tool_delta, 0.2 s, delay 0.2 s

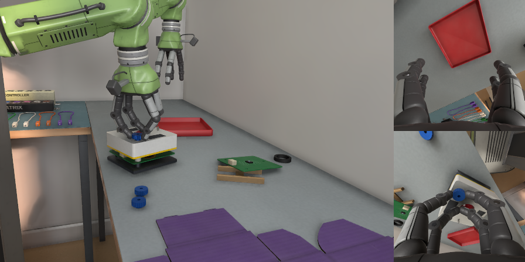R -116 179 654, 6 98 19, -95 0 30, 19, tips 19 -18 146, 18 17 146, -18 6 146, -18 -5 146. L -86 100 1040, 0 100 0, -24 0 -97, 126, tips 18 74 147, 18 -74 147, -18 -74 147, -18 74 147. Base. Camera 270, 1 26 97, 100 -4 0

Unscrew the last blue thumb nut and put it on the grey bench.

R505513499477500391485t500510497i500486494m500487494r500512494 L500500500 B500500500
